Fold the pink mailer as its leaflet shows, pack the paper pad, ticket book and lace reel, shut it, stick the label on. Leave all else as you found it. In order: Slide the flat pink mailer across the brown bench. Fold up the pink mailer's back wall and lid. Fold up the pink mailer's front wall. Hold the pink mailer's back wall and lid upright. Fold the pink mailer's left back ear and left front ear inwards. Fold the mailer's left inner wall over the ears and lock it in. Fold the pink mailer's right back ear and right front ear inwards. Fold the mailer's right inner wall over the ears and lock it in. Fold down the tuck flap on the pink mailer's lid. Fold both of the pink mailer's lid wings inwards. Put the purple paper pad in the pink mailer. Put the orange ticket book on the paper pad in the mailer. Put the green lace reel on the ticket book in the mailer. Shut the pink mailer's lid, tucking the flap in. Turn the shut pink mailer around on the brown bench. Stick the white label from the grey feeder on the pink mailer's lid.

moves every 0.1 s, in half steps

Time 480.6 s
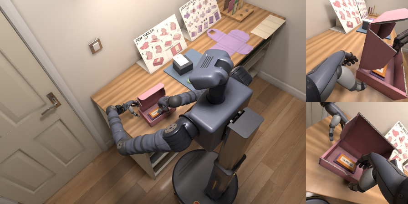C555 R490816454499600500441500580059t515510625i521584625m504583625r487584621l473585609e565800474 L444828463564576491487500401071t515496624i521410625m504410626r487409621l473407608e437776373

R591496541t500496500i500504501m500505500r500505500l500505499
R588498559t500495500i500506501m500506500r500506500l500506499e596490548
R586498562i500504500e601480548
R584498561e606472544
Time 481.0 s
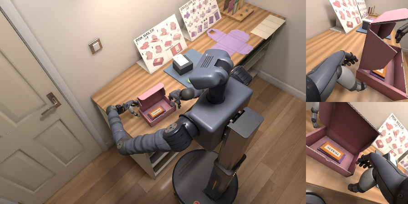C555 R508815467500600500441500580069t515505625i521589626m504589625r487590622l472591608e585799483 L444828463564576491486500401071t515496624i521410625m504410626r487409621l473407608e437776373

R582498560e611462541
R577496568
R568496577
R554498587
